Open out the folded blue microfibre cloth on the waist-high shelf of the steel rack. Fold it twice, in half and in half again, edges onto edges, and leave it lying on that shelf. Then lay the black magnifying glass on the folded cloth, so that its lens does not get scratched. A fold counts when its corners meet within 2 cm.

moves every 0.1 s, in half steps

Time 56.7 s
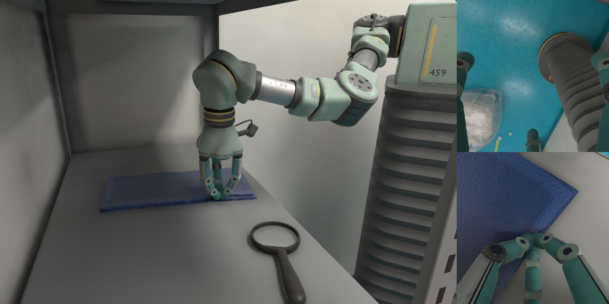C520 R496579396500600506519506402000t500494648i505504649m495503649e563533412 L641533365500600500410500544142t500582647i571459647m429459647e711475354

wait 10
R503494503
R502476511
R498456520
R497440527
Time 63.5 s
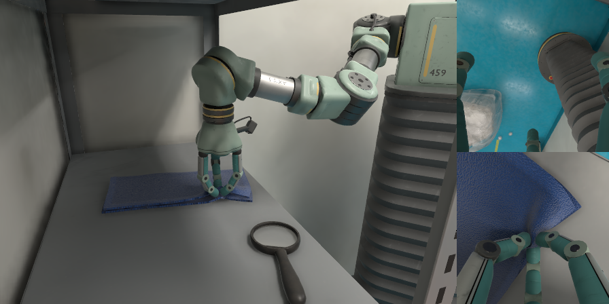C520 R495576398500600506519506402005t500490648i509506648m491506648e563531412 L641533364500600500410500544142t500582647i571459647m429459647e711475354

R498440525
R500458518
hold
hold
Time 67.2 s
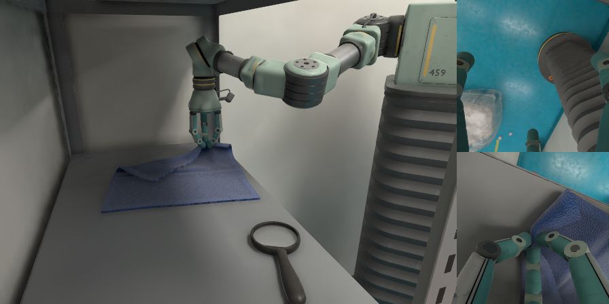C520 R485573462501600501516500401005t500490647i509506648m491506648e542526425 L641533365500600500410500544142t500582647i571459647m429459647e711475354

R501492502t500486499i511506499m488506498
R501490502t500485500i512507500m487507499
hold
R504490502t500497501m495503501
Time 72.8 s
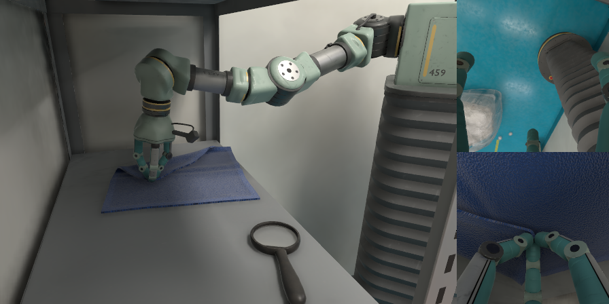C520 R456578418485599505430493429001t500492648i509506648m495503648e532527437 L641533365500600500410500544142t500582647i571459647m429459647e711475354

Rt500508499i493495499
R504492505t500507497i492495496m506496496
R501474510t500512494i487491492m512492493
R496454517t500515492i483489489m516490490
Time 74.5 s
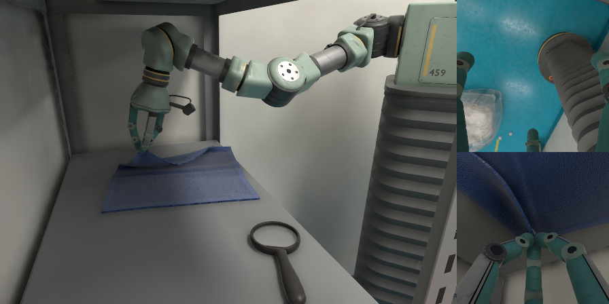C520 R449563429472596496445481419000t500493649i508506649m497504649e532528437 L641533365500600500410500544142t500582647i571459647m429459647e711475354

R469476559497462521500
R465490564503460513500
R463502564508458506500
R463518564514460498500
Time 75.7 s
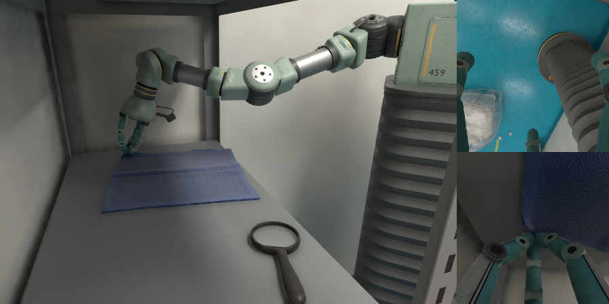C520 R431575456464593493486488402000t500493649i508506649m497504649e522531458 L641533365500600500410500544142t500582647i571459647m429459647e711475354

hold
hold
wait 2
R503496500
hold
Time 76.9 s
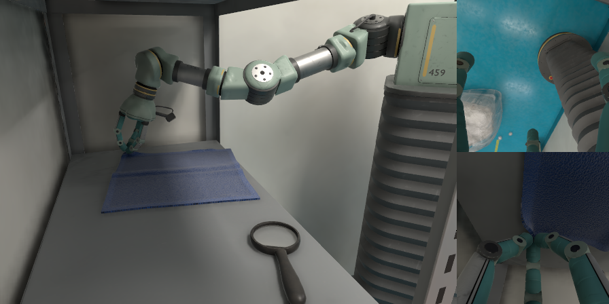C520 R431575456464593494486488402006t500488647i510506646m492505646e522531458 L641533365500600500410500544142t500582647i571459647m429459647e711475354

R504488502t500480499i519510499m480511500
R506488500t500486499i514507500m485508500
R506484500i506503500e498498504
R506478500t500498500
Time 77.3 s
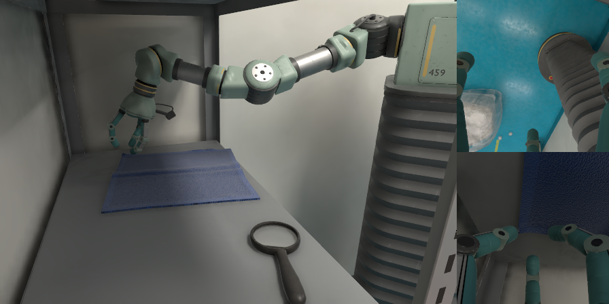C520 R431573456464593494486488402043t500470646i526515646m475514647e522530457 L641533365500600500410500544142t500582647i571459647m429459647e711475354

R504454502
R511434504499502498500
R539438511496514493500
R571464521495526485500
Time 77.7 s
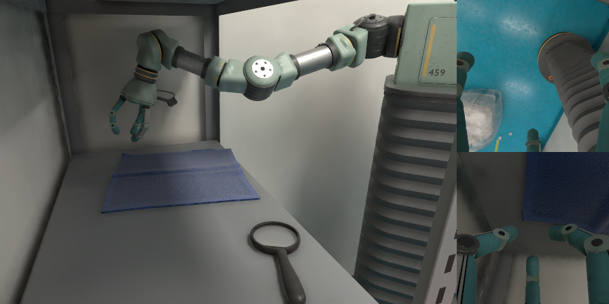C520 R434564457466594494481487403044t500470647i526515646m474515647e521528457 L641533365500600500410500544142t500582647i571459647m429459647e711475354

R596492526495534478500 L504498502
R604508529495538475500
R605514531495538475500
R605516531493540477500e533522453
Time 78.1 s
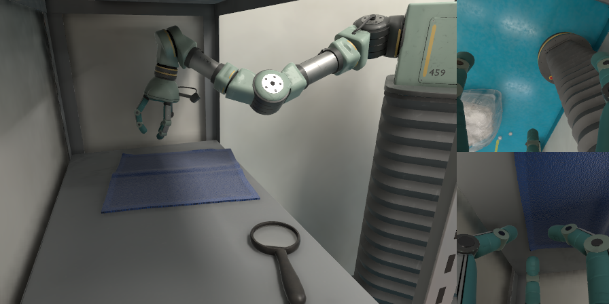C520 R452565462478597497458488410044t500470647i526515646m474515647e527536451 L641533365500600500410500544142t500582647i571459647m429459647e711475354

R605516531493540477500e535498436
R607516529493540474500e534470423
R608518531495538473500e529462430
R605518531496536474500
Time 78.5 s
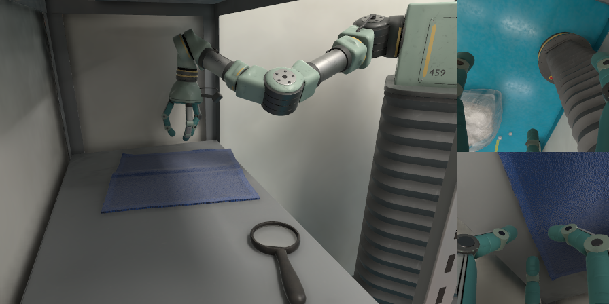C520 R471569468491600496436492423044t500470647i526515646m474515647e533533439 L641533365500600500410500544142t500582647i571459647m429459647e711475354

R596516529496534477500
R582512525496530480500
R554508517498520486500
hold
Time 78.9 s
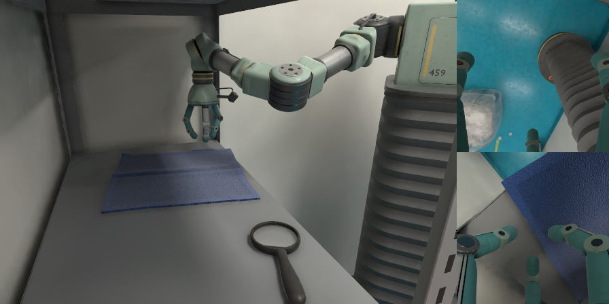C520 R483571471501600495424497435044t500470647i526515646m474515647e536530433 L641533365500600500410500544142t500582647i571459647m429459647e711475354

hold
hold
hold
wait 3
R501496502
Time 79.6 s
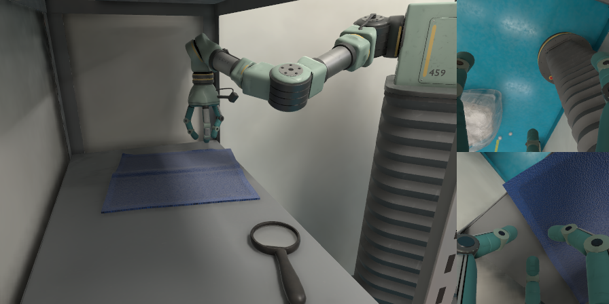C520 R484571471502600495424498435044t500470647i526515646m474515647e536530433 L641533365500600500410500544142t500582647i571459647m429459647e711475354

hold
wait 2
R502516499
R502536496
R502548493e514542507
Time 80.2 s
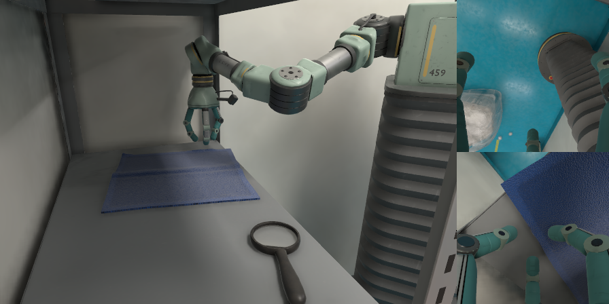C520 R483574471502600495424498435044t500470647i526515646m474515647e537532434 L641533365500600500410500544142t500582647i571459647m429459647e711475354

R502540496e511526501
R502522499
R504508502
hold
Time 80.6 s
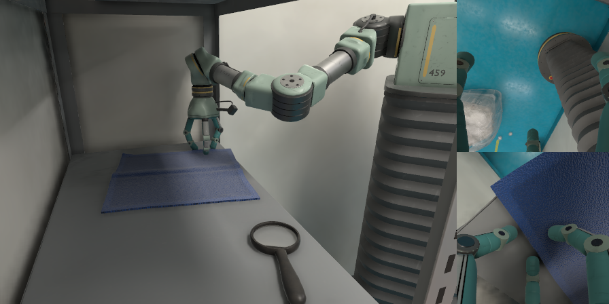C520 R483580470502600495424498435044t500470647i526515646m474515647e538536434 L641533365500600500410500544142t500582647i571459647m429459647e711475354

hold
hold
Rt500504500i497498500m504498500
Rt500505500i496498500m505497500
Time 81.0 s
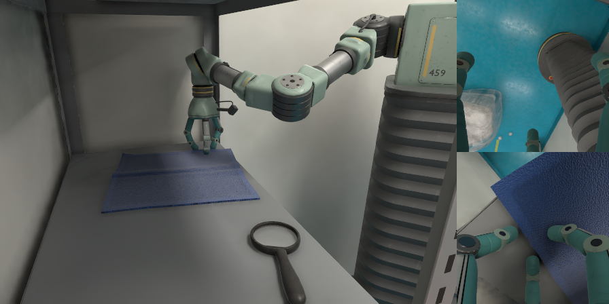C520 R483580470502600495424498435040t500472647i525514646m475514647e538536434 L641533365500600500410500544142t500582647i571459647m429459647e711475354

Rt500505500
Rt500505500i496498500m505497500
Rt500505500i496498500m505497500
Rt500505500i496498500m505497500
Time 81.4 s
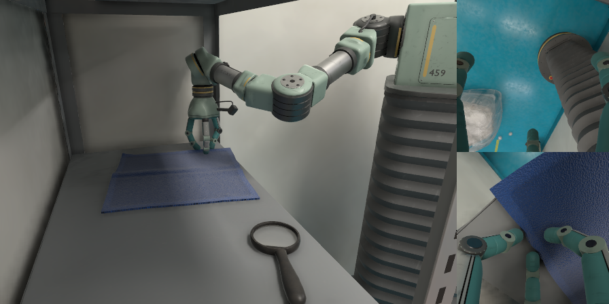C520 R483580470502600495424498435028t500479647i520512647m481511647e538536434 L641533365500600500410500544142t500582647i571459647m429459647e711475354

Rt500505500i496498500m505497500
Rt500505500i496497500m505497500
Rt500505500i496497500m505497500
Rt500505500i496497500m505497500
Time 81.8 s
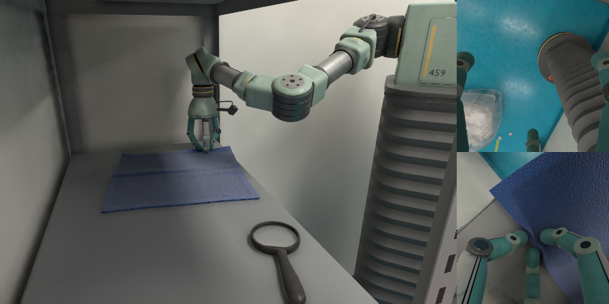C520 R483580470502600495424498435017t500485647i516509647m487507647e538536434 L641533365500600500410500544142t500582647i571459647m429459647e711475354

Rt500505500i495498500m505497500
Rt500505500i495498500m505497500
Rt500505500i495497500m506497499
Rt500505500i495497499m506497499
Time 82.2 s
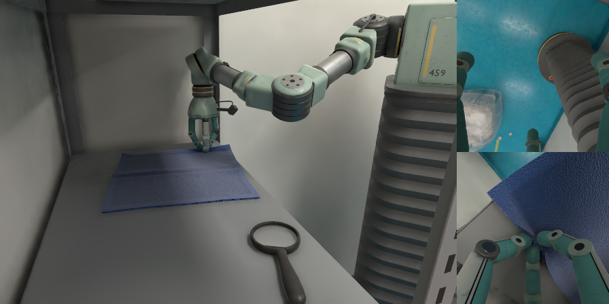C520 R483580470502600495424498435005t500491647i512507647m493504647e538536434 L641533365500600500410500544142t500582647i571459647m429459647e711475354

Rt500505500i495497499m506497499
Rt500506499i494497499
Rt500506499m506496499
Rt500507499i498499499m503498499
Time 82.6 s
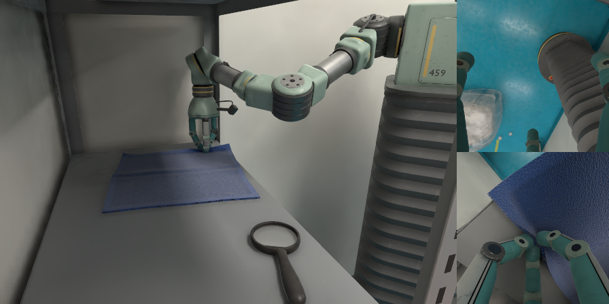C520 R483580470502600495424498435002t500493648i511507649m493503649e538536434 L641533365500600500410500544142t500582647i571459647m429459647e711475354

Rt500506497i492496496m508496496
Rt500509495i487492493m513493492
Rt500512493i483489491m516490490
hold
Ri484490491m516491490
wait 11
R502494499
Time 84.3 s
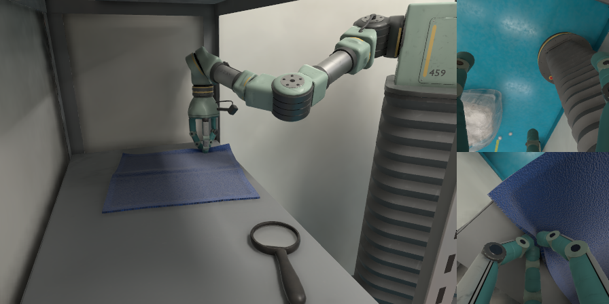C520 R483580470502600495424498435001t500494648i511507648m494503649e538536434 L641533365500600500410500544142t500582647i571459647m429459647e711475354

R504470489
R506442471498500501500
R513428441498500507500
R519432412497500515500
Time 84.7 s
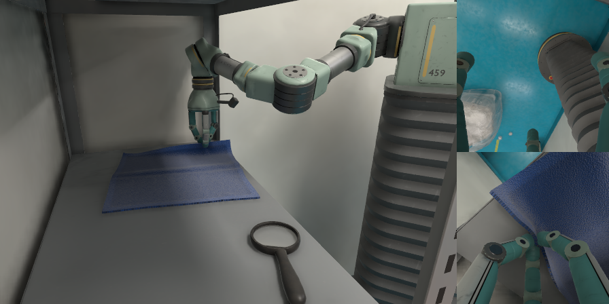C520 R484573466501600495424497435001t500494648i511507648m494503649e539529429 L641533365500600500410500544142t500582647i571459647m429459647e711475354

R525446391497500521500
R526458380497500521500
R525472379499500517500
R523484380501500507500
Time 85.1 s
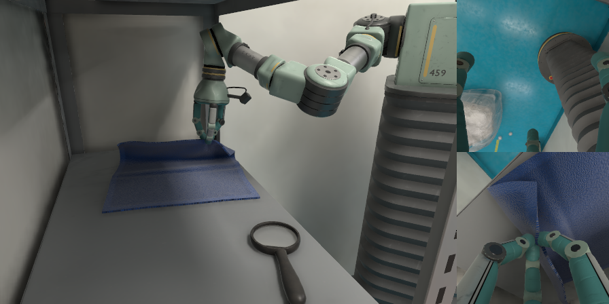C520 R488565445488599494425487435001t500494648i510507648m494503649e552530418 L641533364500600500410500544142t500582647i571459647m429459647e711475354

R522496381505500496500
R520506385508500485500e533492477
R518510395509500479500e516474481
R514510409509500479500e504472489
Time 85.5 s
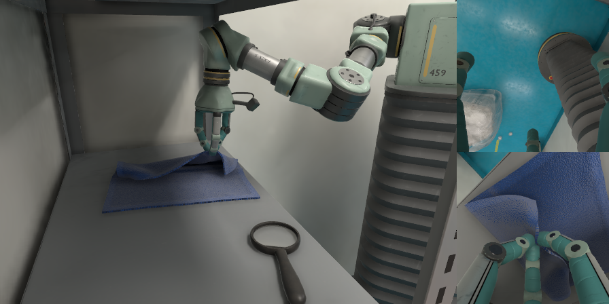C520 R491565424494600498424495435001t500494648i510507648m494503649e560529413 L641533365500600500410500544142t500582647i571459647m429459647e711475354

R510506444
R508502475502500493500
R503498497
hold
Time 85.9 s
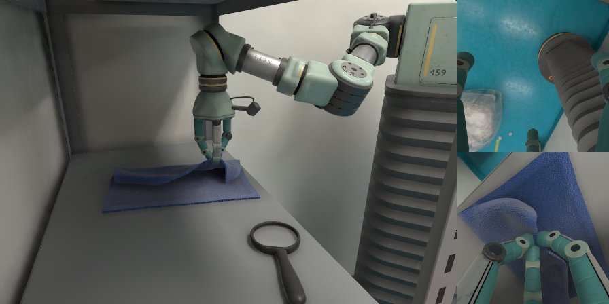C520 R493567416501600501424501435001t500494648i510507648m494503649e560527412 L641533365500600500410500544142t500582647i571459647m429459647e711475354

hold
hold
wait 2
R500498503
hold
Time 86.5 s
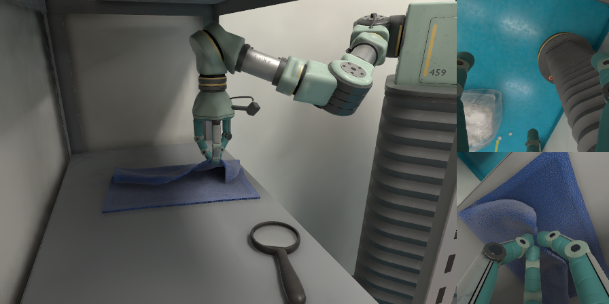C520 R493567416501600501424501435001t500494648i510507648m494503649e559527412 L641533365500600500410500544142t500582647i571459647m429459647e711475354

hold
hold
R498492531497500508500
R492486562493500514500
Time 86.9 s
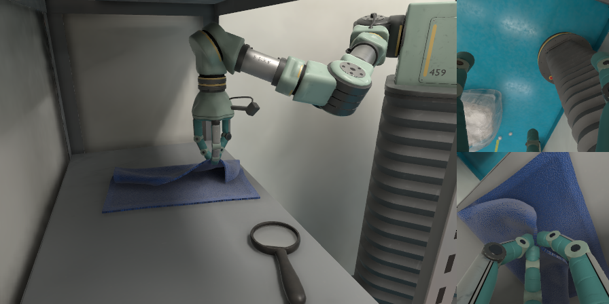C520 R492567417500600500424500435001t500494648i510507648m494503649e559527413 L641533365500600500410500544142t500582647i571459647m429459647e711475354

R487482593491500521500
R484484604490500519500
R482492611495500512500
R480500609500500503500
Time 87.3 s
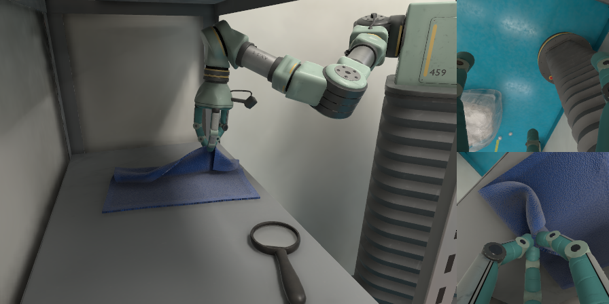C520 R489564435489599495425488435001t500494648i510507648m494503649e557529415 L641533365500600500410500544142t500582647i571459647m429459647e711475354

R481510606507500489500
R481518603510500481500
R483524597510500481500
R485528587507500486500
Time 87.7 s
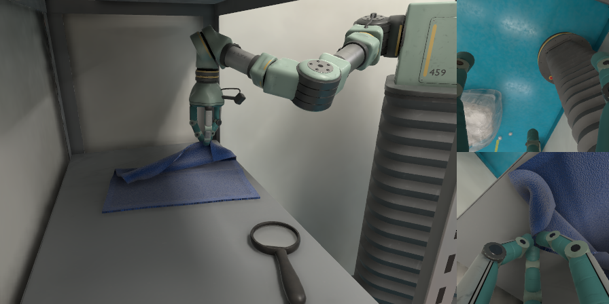C520 R485568453497600499424497435001t500494648i510507648m494503649e546527422 L641533365500600500410500544142t500582647i571459647m429459647e711475354

R490530574
R492528562
R497518539
R500506518500500500500
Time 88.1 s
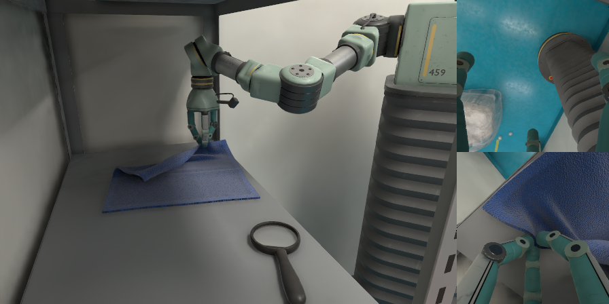C520 R483573465500600500424500435001t500494648i510507648m494503649e540530428 L641533365500600500410500544142t500582647i571459647m429459647e711475354

hold
R503498500
hold
hold
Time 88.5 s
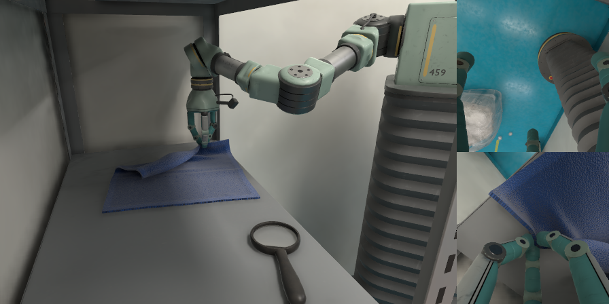C520 R483574465501600500424501435001t500494648i510507648m494503649e540530429 L641533365500600500410500544142t500582647i571459647m429459647e711475354

hold
hold
hold
R503494500t500508495i488493493m512494492
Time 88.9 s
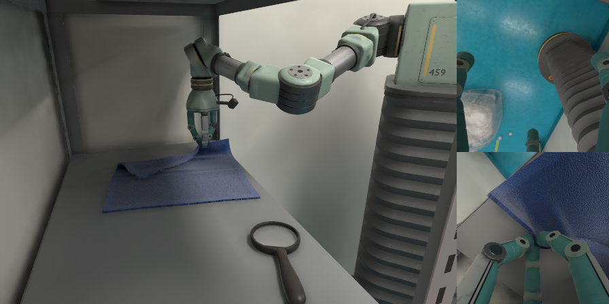C520 R483574465501600500424501435001t500494648i510507648m494503649e540530429 L641533365500600500410500544142t500582647i571459647m429459647e711475354

Rt500495498i499499496m499501496
R501492502t500484500i509505498m487508498
R503492503t500483500i511506499m485510499
R503490503t500485500i511506501m486509501
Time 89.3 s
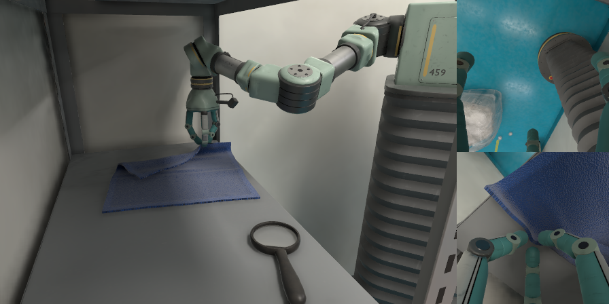C520 R483573465501600500424501435021t500481647i516509646m485508646e540530429 L641533365500600500410500544142t500582647i571459647m429459647e711475354

R504488502t500494499i506503500m493504500
R502486499i502501500
R496472493503492500500
R490460485503480500500
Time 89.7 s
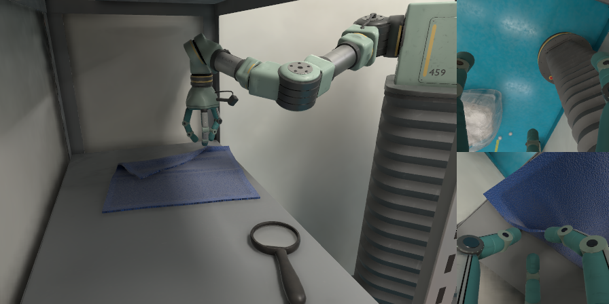C520 R483571465501600501425501434034t500475646i522512646m479512646e540528428 L641533365500600500410500544142t500582647i571459647m429459647e711475354

R481464472506462500500
R473480460508446501500
R470494452511436501500
R467498449510434502500
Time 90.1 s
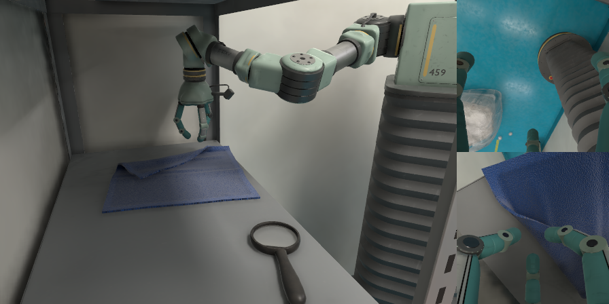C520 R478567458500600506447505415034t500475646i522512646m478512646e540524426 L641533365500600500410500544142t500582647i571459647m429459647e711475354

R467498449510434502500
R467500449510434502500
R468498451510434502500
R468498451510434502500
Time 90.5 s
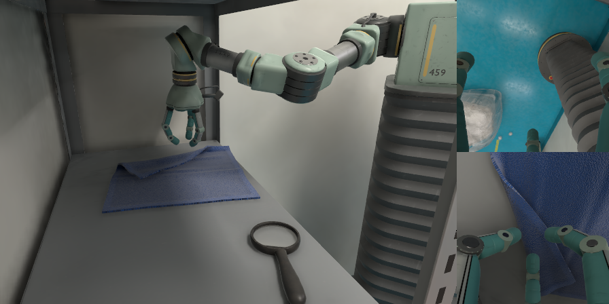C520 R471567449496599511486510402034t500475646i522512646m478512646e541523426 L641533365500600500410500544142t500582647i571459647m429459647e711475354

R468498451510434502500
R468498451510434502500
R468500451510434502500
R467500452510436502500
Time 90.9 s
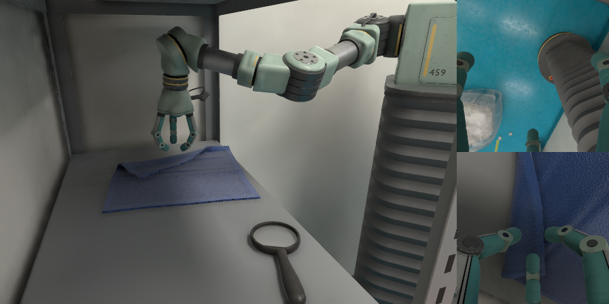C520 R465568440490598514526517405034t500475646i522512646m478512646e540522426 L641533365500600500410500544142t500582647i571459647m429459647e711475354

R468498454510434502500
R468498454510434502500
R470498452510434502500
R468500451510436502500
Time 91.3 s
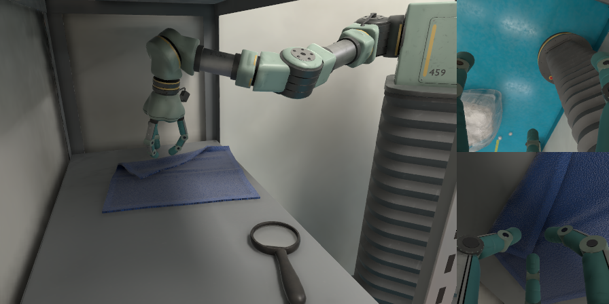C520 R458568431483597515562523425034t500475646i522512646m478512646e538521427 L641533365500600500410500544142t500582647i571459647m429459647e711475354

R468498451510434502500
R468498454510436502500
R472498458508440501500
R477498464507450502500
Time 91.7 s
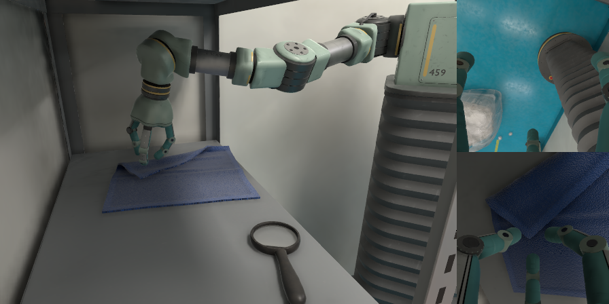C520 R452568422477596513586527457034t500475646i522512646m478512646e535517430 L641533365500600500410500544142t500582647i571459647m429459647e711475354

R487496479504468502500
R498496491
hold
hold
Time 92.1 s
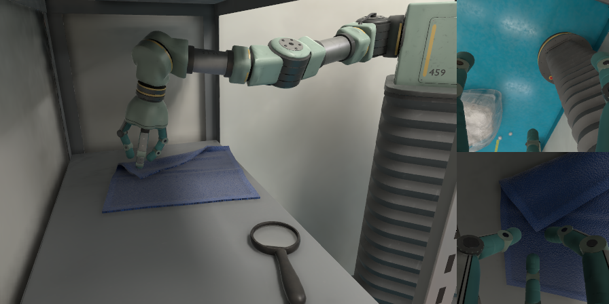C520 R450569419474596512591528470034t500475646i522512646m478512646e533516432 L641533365500600500410500544142t500582647i571459647m429459647e711475354

hold
hold
R507494502
R508494503
hold
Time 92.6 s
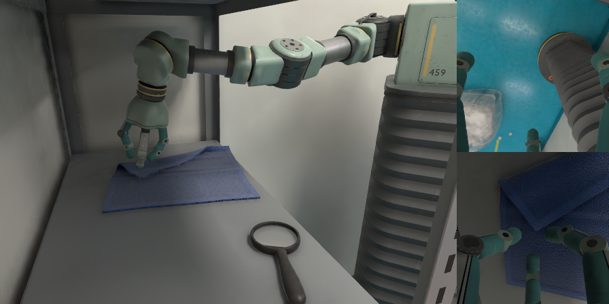C520 R450568419474596512591528469034t500475646i522512646m478512646e533516431 L641533365500600500410500544142t500582647i571459647m429459647e711475354

hold
hold
R499502508500488500500t500496500i503502500m496502500
R492510512503474500500t500491500i507504500m493504500
